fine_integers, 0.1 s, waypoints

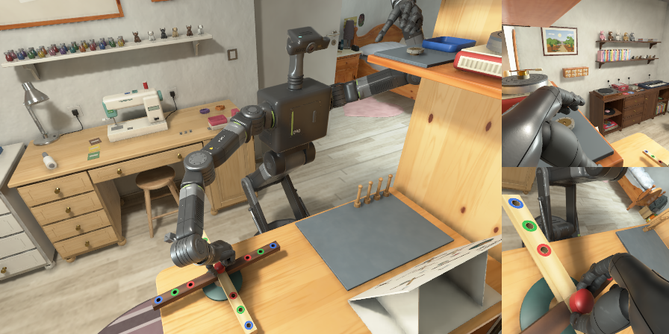R 384 -562 83, 0 0 -100, -46 89 0, 28, tips 15 23 125, 24 66 125, 6 66 125, -10 41 64, -21 39 58. L 333 112 680, 14 -74 -65, -88 21 -43, 96, tips 15 12 123, 21 -106 124, 4 -106 125, -13 -107 122, -28 -104 102. Base. Camera 968 -710 848, -75 37 -55, 48 88 -7
38411,-56160,8307,-7363,30506,30,2779,1489,2299,12458,2357,6561,12519,621,6595,12463,-976,4071,6424,-2131,3916,5771,33335,11237,67961,14259,-21755,11014,9600,1506,1202,12308,2108,-10566,12424,401,-10619,12530,-1252,-10691,12154,-2812,-10437,10222,0,0,0

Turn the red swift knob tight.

38629,-56044,8301,1741,31365,6,1279,1585,3816,12052,2244,5970,12312,620,6327,12340,-974,4068,6025,-2031,4016,5471,33298,11190,68010,14322,-21800,10998,9600,1503,1201,12308,2109,-10565,12424,401,-10619,12530,-1253,-10691,12154,-2813,-10436,10222,-21,-15,-1
